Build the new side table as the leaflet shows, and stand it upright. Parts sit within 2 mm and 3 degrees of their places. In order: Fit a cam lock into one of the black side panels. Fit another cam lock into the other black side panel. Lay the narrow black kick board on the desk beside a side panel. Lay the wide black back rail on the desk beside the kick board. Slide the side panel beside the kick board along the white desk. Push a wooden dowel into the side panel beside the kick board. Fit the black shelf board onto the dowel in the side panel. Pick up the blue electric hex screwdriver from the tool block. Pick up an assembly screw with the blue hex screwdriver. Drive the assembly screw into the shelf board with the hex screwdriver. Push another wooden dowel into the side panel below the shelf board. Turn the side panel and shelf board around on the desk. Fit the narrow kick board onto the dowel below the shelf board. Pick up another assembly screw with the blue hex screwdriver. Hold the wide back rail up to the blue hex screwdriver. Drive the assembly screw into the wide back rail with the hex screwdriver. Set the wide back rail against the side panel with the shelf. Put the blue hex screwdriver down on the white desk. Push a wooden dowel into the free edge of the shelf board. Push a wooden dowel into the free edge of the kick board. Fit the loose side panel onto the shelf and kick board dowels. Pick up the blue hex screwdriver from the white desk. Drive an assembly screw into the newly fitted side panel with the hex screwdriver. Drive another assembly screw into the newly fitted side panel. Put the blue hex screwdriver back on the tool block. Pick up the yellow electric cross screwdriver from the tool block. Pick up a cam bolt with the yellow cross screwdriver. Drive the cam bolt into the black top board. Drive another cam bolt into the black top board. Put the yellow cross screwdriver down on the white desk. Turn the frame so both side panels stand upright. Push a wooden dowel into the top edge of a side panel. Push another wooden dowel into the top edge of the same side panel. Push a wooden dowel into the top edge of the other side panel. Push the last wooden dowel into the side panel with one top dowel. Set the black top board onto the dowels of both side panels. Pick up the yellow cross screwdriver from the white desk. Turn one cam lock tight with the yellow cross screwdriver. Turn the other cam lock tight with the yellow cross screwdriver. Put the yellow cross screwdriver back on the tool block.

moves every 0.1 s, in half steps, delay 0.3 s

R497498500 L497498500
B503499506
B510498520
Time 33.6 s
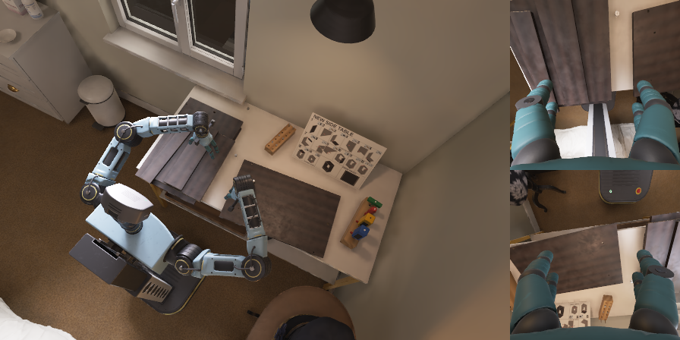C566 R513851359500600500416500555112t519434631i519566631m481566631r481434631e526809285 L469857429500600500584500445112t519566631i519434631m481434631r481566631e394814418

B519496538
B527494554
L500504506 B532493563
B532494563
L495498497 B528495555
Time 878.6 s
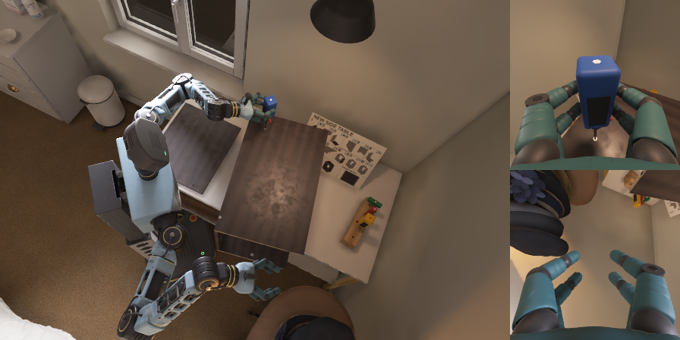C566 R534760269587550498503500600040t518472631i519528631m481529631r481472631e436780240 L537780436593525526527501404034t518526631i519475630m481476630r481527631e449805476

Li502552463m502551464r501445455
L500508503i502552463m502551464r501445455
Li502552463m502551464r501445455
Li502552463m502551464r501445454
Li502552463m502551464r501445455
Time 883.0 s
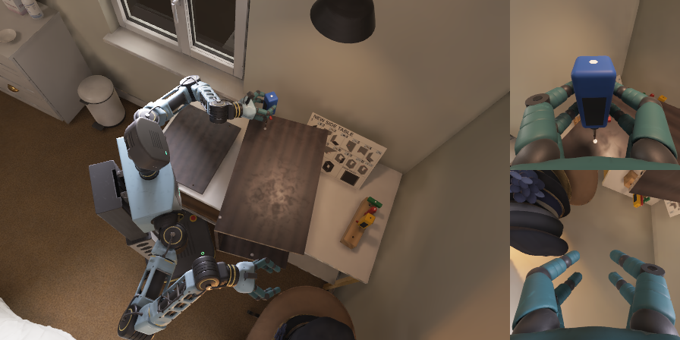C566 R534760269587550498503500600040t518472631i519528631m481529631r481472631e436780240 L537775436589526537538501408034t518524630i519473631m481474631r481524629e457803472

Li502555459m502555459r501448457
Li502555459m502555459r501448457
Li502555459m502555459r501448457
L496498501i502555459m502555459r501448457
Li502555459m502555459r501448457
Li502555459m502555459r501448457
Li502555459m502555459r501448457
Li502555459m502555459r501448457
R496492501e502492499 L496490501i502555459m502555459r501448457e500494500
R496480501e502480499 L496478501i502555459m502555459r501448457e500482500
R496462501e502462499 L496462501i502555459m502555459r501448458e500464500
R496446501e503448500 L496446501i502555459m502555459r501448458e500450500
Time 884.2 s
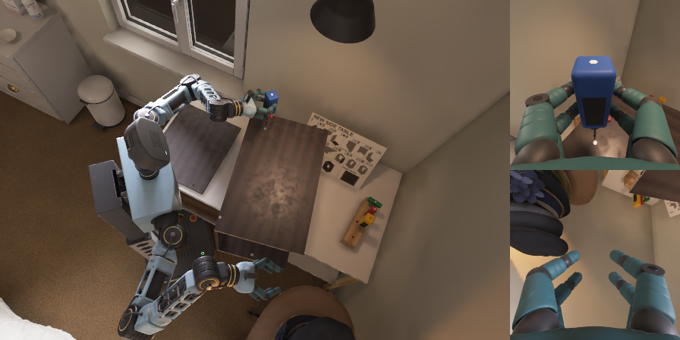C566 R534760269587550498503500600040t518472631i519528631m481529631r481472631e436780240 L538773436589526537538501408034t518524630i519473631m481474631r481524629e458801471

R496432501e507438499 L496432501i502555459m502555459r501448458e504438499
R496434501e507440499 L496432501i502555459m502555459r501448458e504440499
R497438500e506444500 L497438500i502555459m502555459r501448458e503444497
R497444500e504448499 L497444500i502555459m502555459r501448458e502448499
R497444500e502446499 L497442500i502555459m502555459r501448458e500446500
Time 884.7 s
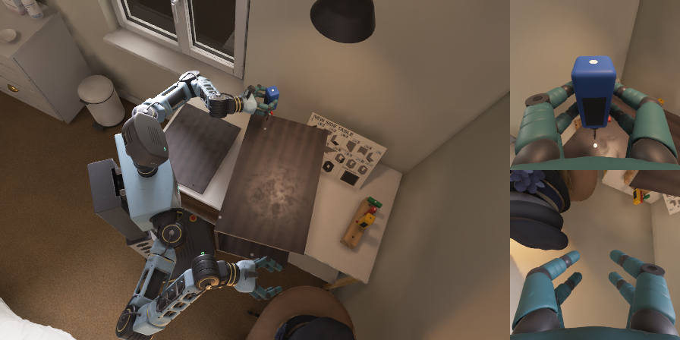C566 R534752269587550498503500600040t518472631i519528631m481529631r481472631e436773240 L538765436589526537538501408034t518524630i519473631m481474631r481524629e458793471

R496442501e500444500 L496440501i502555459m502555459r501448458e500444500
R496444501e500444500 L496442501i502555459m502555459r501448458e498446501
R496444501e500444500 L496442501i502555459m502555459r501448458e498444501
R496444501e500442500 L496444501i502555458m502555459r501448458e498444501
R496450501e494444502 L496450501i502555458m502555458r501448458e497446503
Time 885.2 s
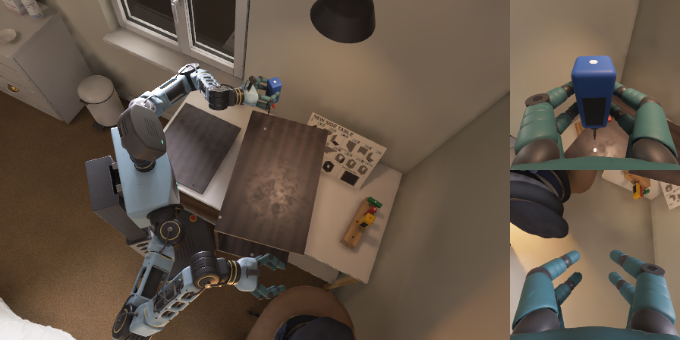C566 R535740269587550498503500600040t518472631i519528631m481529631r481472631e437762239 L538753436589526537538501408034t518524630i519473631m481474631r481524629e459782471

R496462501e493456501 L496462501i502555458m502555458r501448458e494458502
Li502555458m502555458r501448458
Li502555458m502555458r501448458
Li502555458m502555458r501448458
Lt500463480i502555458m502555458r501448458
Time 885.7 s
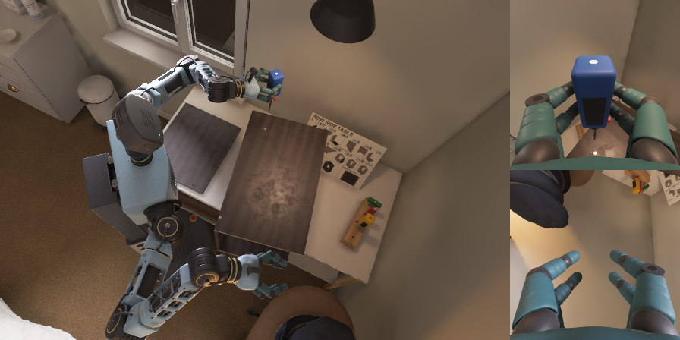C566 R535730269587550498503500600040t518472631i519528631m481529631r481472631e436751240 L538743436589526537538501408034t518524630i519473631m481474631r481524629e458771471

Li501555458m502555458r501448458
Li501555458m502555458r501448458
Li501555458m501555458r501448458
Li501555458m501555458r501448458 B502497504
Li501555458m501555458r501448459 B507490514
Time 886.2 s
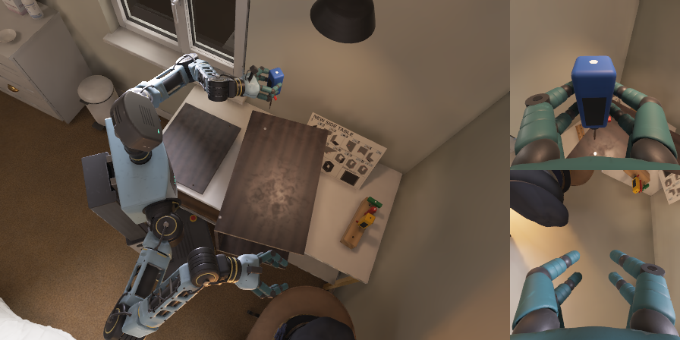C566 R535729269587550498503500600040t518472631i519528631m481529631r481472631e436749240 L538742436589526537538501408034t518524630i519473631m481474631r481524629e458770471

Li501555458m501555458r501448459 B513480527
Li501555458m501555458r501448459 B520470539
Li501555458m501555458r501448459 B526462550
Li501555458m501555458r501448459 B531455561
Li501555458m501555458r501448459 B535450569
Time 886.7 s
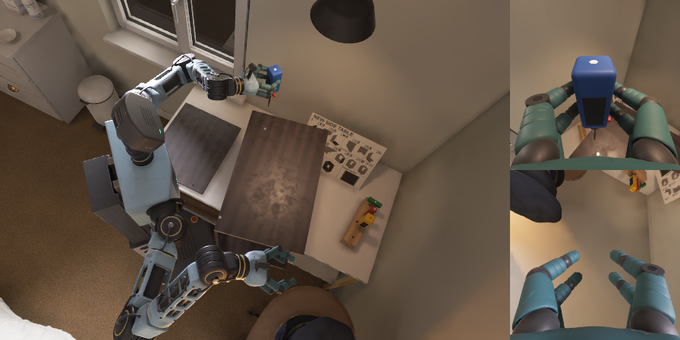C566 R542728273587550502498500600040t518472631i519528631m481529631r481472631e444749237 L537741439587526541543500410034t518524630i519473631m481474631r481524629e457770470

Li501555458m501555458r501448459 B539446574
Li501555458m501555458r501448459 B541444578
Li501555458m501555458r501448459 B542443579
Li501555458m501555458r501448459 B541444578
Li501555458m501555458r501448459 B539447574
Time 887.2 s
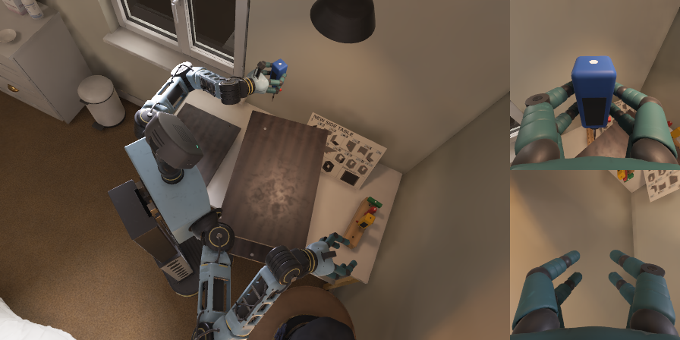C566 R585729285584550522475499597040t518472631i519528631m481529631r481472631e492749230 L541741446575526560562501422034t518524630i519473631m481474631r481524629e455770460

Li501555457m501555457r501448459 B535451568
Li501555457m501555457r501448459 B531456560
Li501555457m501555457r501448459 B526462551
Li501555457m501555457r501448459 B520471540
B513480527
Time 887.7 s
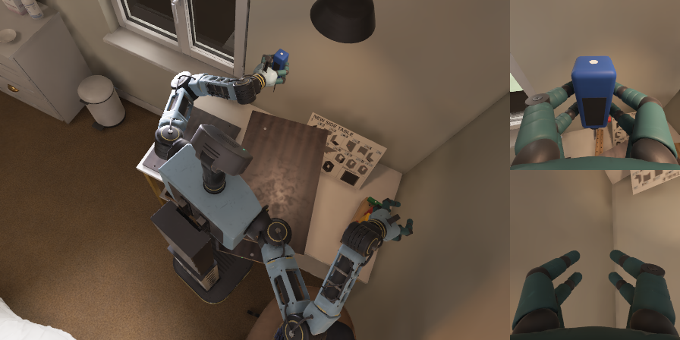C566 R627729314575550543451499587040t518472631i519528631m481529631r481472631e552749236 L543742458557526578581501441034t518524630i519473631m481474631r481524629e455770448

B506490513
hold
hold
hold
hold
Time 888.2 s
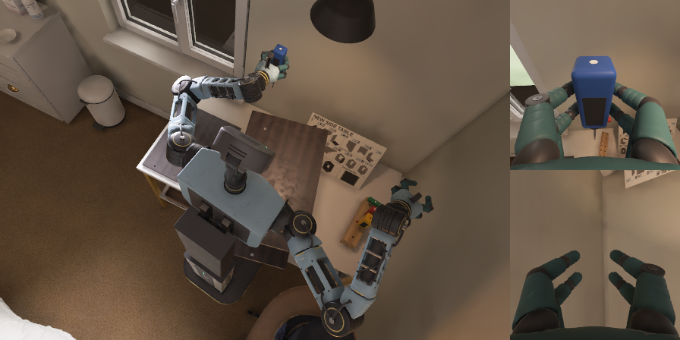C566 R641729328570550551442500581040t518472631i519528631m481529631r481472631e579749244 L542742462548526584586501450034t518524630i519473631m481474631r481524629e456770442

hold
hold
hold
hold
hold
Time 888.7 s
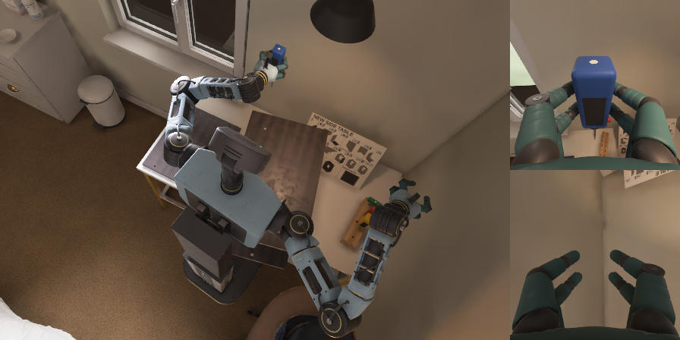C566 R640729328570550551442500581040t518472631i519528631m481529631r481472631e579749244 L541742462548526584586501450034t518524630i519473631m481474631r481524629e456770442

hold
hold
hold
L504502492503508500500
L504506483506516500500
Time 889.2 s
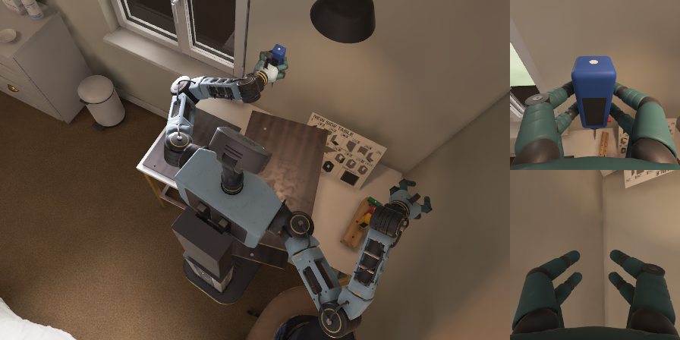C566 R639729328570550551442500581040t518472631i519528631m481529631r481472631e579749244 L541742462549526584586501450034t518524630i519473631m481474631r481524629e456769442

L507510474510528502500
L510514468511536504500t501464481i501555457m501555457r501448460
L515518462514542504500
L519520461514544504500
L521520459514546504500e444512489
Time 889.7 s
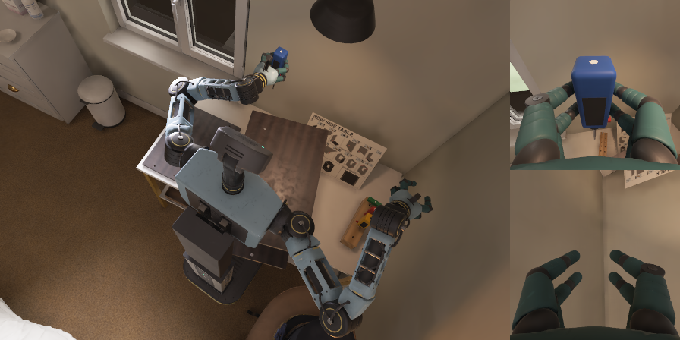C566 R640729328570550551442500581040t518472631i519528631m481529631r481472631e579749244 L543743459556524579581504441034t518524630i519473631m481474631r481524629e454771442

L521520459515546506500
L519520458515546506500
L518520459515546506500
L518520459514548504500
L521520459514548504500
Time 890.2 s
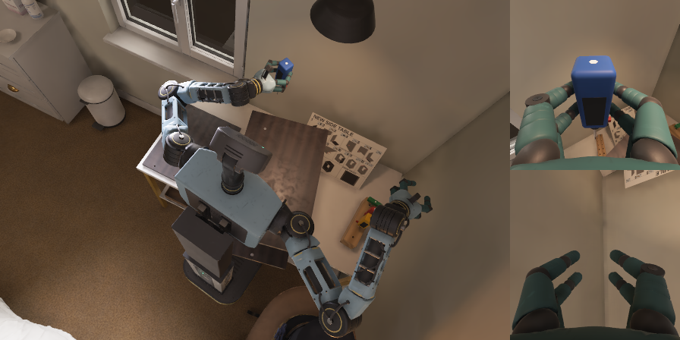C566 R640729328570550551442500581040t518472631i519528631m481529631r481472631e579749244 L548747451577519561559513420034t518524630i519473631m481474631r481524630e444774440

L521520459514548504500
L521520459514548504500
L521520459514548504500
L522520461515548503500e483482499
L522518461515546503500
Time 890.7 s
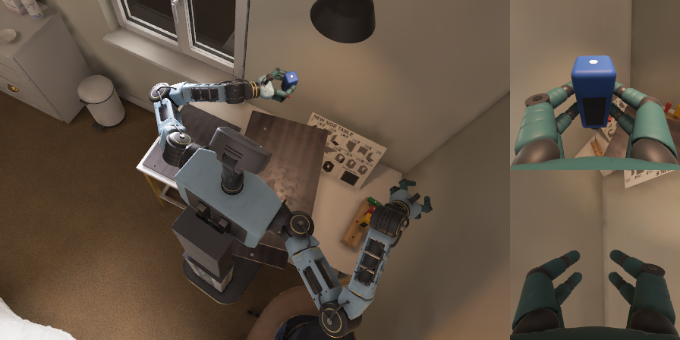C566 R639729328570550551442500581040t518472631i519528631m481529631r481472631e579749244 L553752443592518534530523408034t518524630i519473631m481474631r481524630e435776437

L520518462515546503500
L520518462514546504500
L522518461515546506500
L522518461515546506500
L523518459515546506500
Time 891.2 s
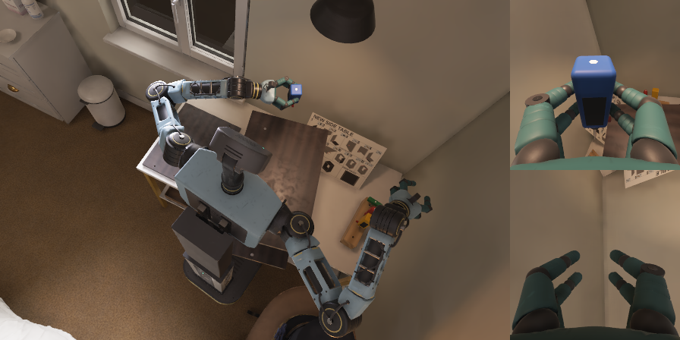C566 R640729328570550550442500581040t518472631i519528631m481529631r481472631e579749244 L559757434598519504498534406034t518524630i519473631m481474631r481525630e433773437

L523518459514546504500
L523516459514548504500i501555456m501555456r501448461
L523518459515548503500
L523518459515546503500
L523516459515544503500
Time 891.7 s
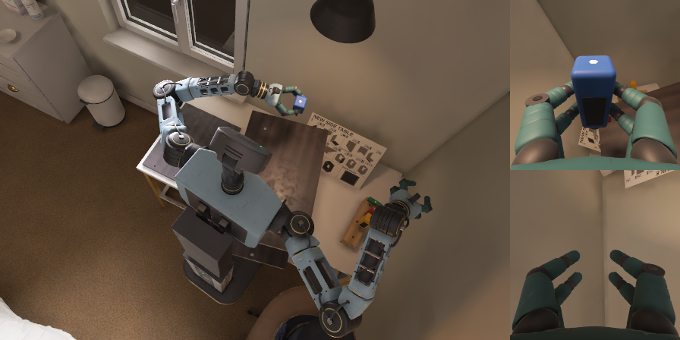C566 R640729328570550550442500581040t518472631i519528631m481529631r481472631e579749244 L564761426594524475467542415034t518524630i519473631m481474631r481525630e439774439

L522514464513540503500
L518512469511534504500
L514510476508526504500
L506506485506516500500
L498502491503508500500
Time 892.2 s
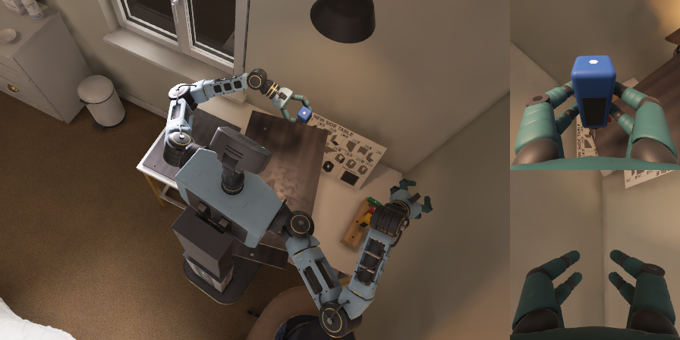C566 R640729328570550550442500581040t518472631i519528631m481529631r481472631e579749244 L569765418581530450442549435034t518524630i519473631m481474631r481525630e452778440

L495498497
hold
hold
hold
R487506513503492500500t500495500i500505500m500505500r500495500
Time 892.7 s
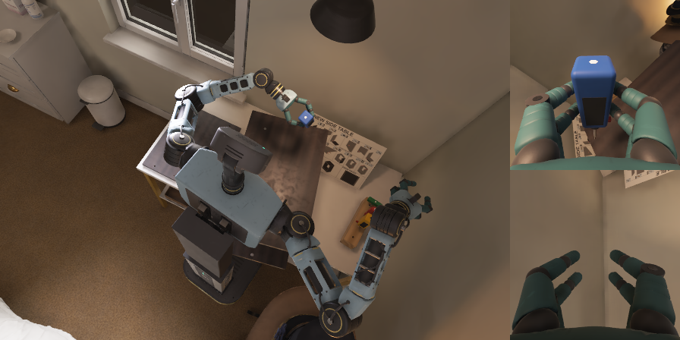C566 R640729328570550550442500581040t518472631i519528631m481529631r481472631e579749244 L570766415576532443435550442034t518524630i519473631m481474631r481525630e458779440

R479512528507484502500
R466522547511472504500m500504500
R459526560515466506500
R454532570517460504500
R452532574519456505500
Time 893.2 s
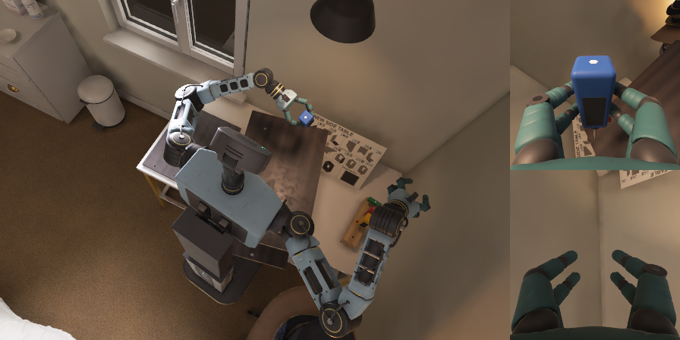C566 R638730330567549555438498578048t518468631i519532631m481532631r481469631e579750244 L570766415576532443435550442034t518524630i519473631m481474631r481525630e459779440

R452534574519454505500
R454532573519452505500
R456532569520454502500 Lt500464482i501555455m501554455r501448462
R457532567520454502500
R457530567520454502500
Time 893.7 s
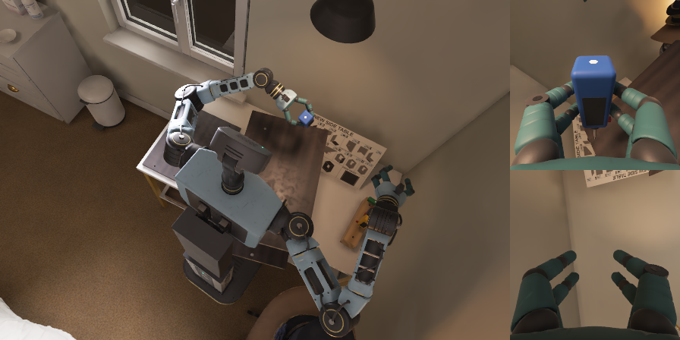C566 R629737345547543577419487557050t518467631i519533631m481533631r481467631e581757244 L570766415576532443435550442034t518524630i519473631m481474631r481525630e458779440

R459530566520454502500
R462528566520454499500
R463528565520454499500
R463526562519454497500
R463526562520454496500
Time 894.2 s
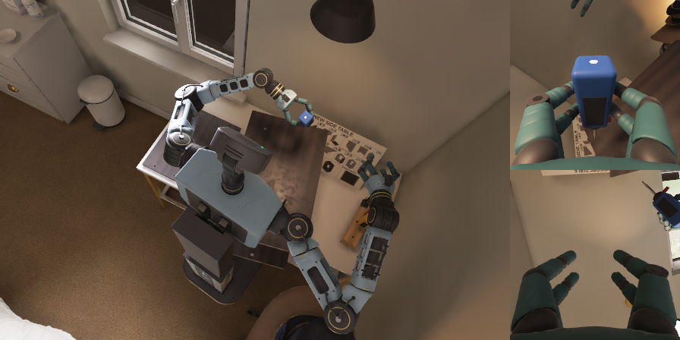C566 R621743360518532593405480526050t518467631i519533631m481533631r481467631e585762246 L570766415576532443435550442034t518524630i519473631m481474631r481525630e458779440

R462526563519454495500
R462524563520456493500
R459522566518456490500
R456520566518458487500
R448516569513460481500
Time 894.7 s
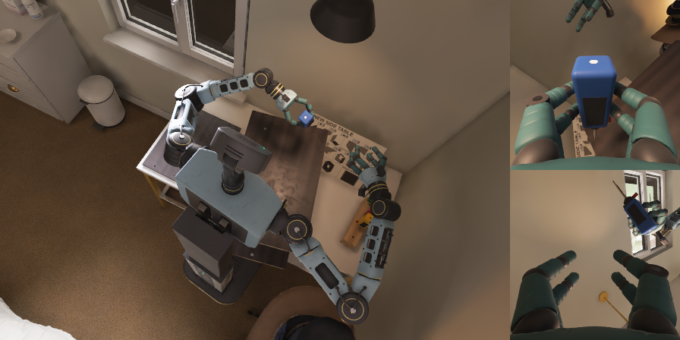C566 R613749374487519597402481491050t518467631i519533631m481533631r481467631e594766252 L570766415576532443435550442034t518524630i519473631m481474631r481525630e458779440

R441512570509464474500
R433502567499476467500
R428494558488490463500
R428484542478506464500
R432478528472516466500
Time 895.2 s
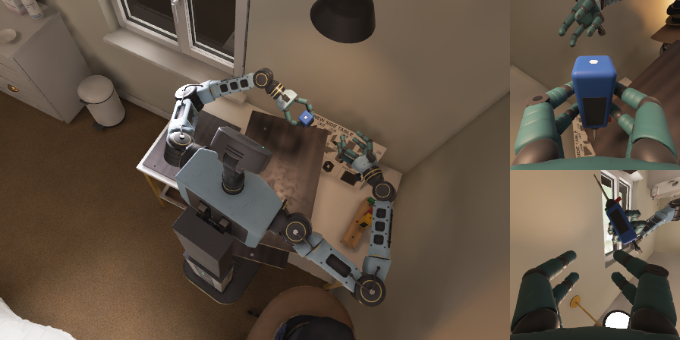C566 R603753388461513591408494462050t518467631i519533631m481533631r481467631e606764263 L571766415576532443435550442034t518524630i519473631m481474631r481525630e458779440

R440472519468522472500
R445472515468526474500
R448472512468528477500
R449472511466530479500e522424576
R448472510465532480500e514410582 L497498500
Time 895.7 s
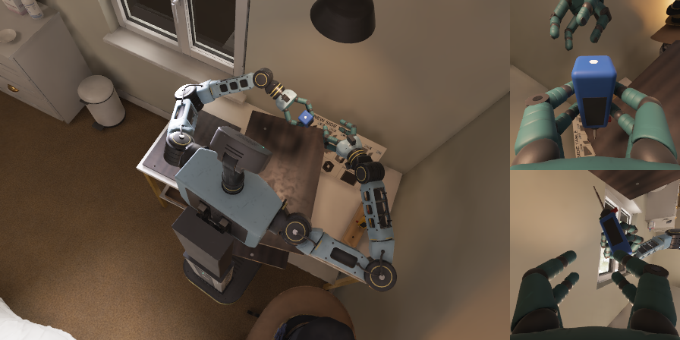C566 R590750396471537588407510465050t518467631i519533631m481533631r481467631e614756274 L570766415576532443435550442034t518524630i519473631m481474631r481525630e458779440

R447470508466532481500
R444472508465530483500
R443472506463530484500
R441472508462528485500
R440472506463530487500
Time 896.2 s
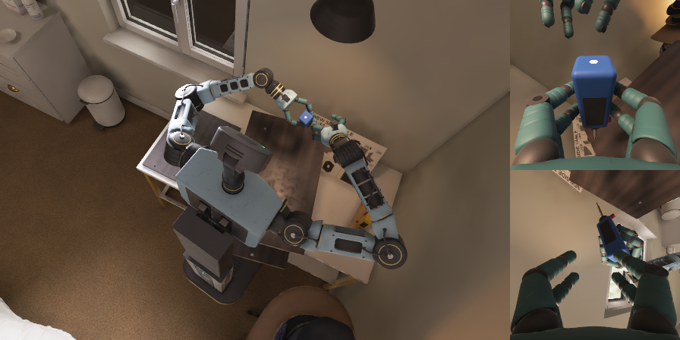C566 R581745398496560580403517482050t518467631i519533631m481533631r481467631e617741289 L571766415576532443435550442034t518524630i519473631m481474631r481525630e458779440

R438472507463528487500
R437472509464528488500
R440474509465526490500e424422584
R447480508470524492500e427436572
R464498510478518495500
